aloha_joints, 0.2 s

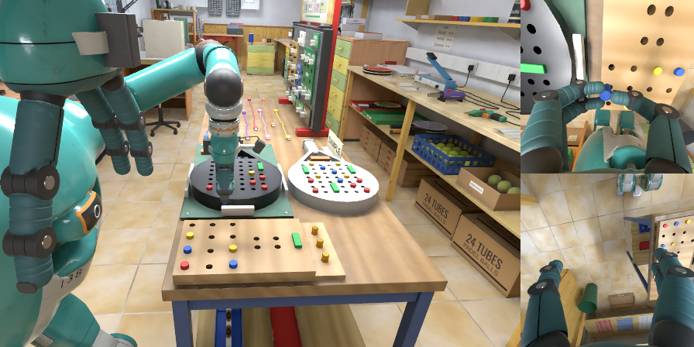R joints 21 139 41 98 -37 105 133, 353 -262 310, 0 0 -100, 0 100 0, 126, tips 0 -75 146, 12 74 147, -12 74 147. L joints 129 71 -82 125 -70 85 -2, 397 137 83, 0 0 -100, 13 -99 0, 6, tips 0 12 128, 12 -11 131, -12 -11 130. Torso joints 384. Base. Camera 485 -477 445, -2 90 -44, 100 4 4
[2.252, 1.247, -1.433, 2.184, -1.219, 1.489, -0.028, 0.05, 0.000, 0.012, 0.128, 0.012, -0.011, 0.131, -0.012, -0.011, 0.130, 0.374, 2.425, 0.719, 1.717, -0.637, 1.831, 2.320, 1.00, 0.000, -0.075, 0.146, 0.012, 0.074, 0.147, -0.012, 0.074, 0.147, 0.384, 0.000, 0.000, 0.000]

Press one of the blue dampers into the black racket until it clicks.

[2.206, 1.402, -1.418, 2.210, -1.225, 1.520, -0.158, 0.00, 0.000, 0.006, 0.125, 0.012, -0.004, 0.127, -0.012, -0.005, 0.127, 0.373, 2.425, 0.719, 1.718, -0.638, 1.831, 2.320, 1.00, 0.000, -0.075, 0.146, 0.012, 0.074, 0.147, -0.012, 0.074, 0.147, 0.384, 0.000, 0.000, 0.000]
